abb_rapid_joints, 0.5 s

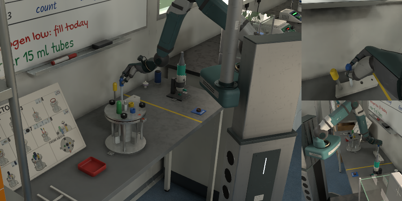R joints -47 48 116 -40 59, 439 467 163, -5 71 -71, 100 8 0, 7, tips 15 30 124, 16 61 125, 6 44 67. Torso joints 747. Base. Camera -1306 891 956, 85 -28 -45, -30 -95 2
MoveAbsJ [-47.4,47.9,116.3,-40.0,58.8], vmax, fine, tool0;
g_MoveTo 7.1;
Set_thumb [15.2,30.5,124.0];
Set_index [15.8,60.9,125.2];
Set_middle [6.2,44.2,67.5];
Set_torso [746.9];
Set_base [0.0,0.0,0.0];

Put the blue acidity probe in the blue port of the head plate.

MoveAbsJ [-51.0,32.2,124.6,-32.6,58.7], vmax, fine, tool0;
g_MoveTo 0.0;
Set_thumb [16.2,43.1,120.3];
Set_index [17.6,48.8,121.2];
Set_middle [6.2,44.3,63.5];
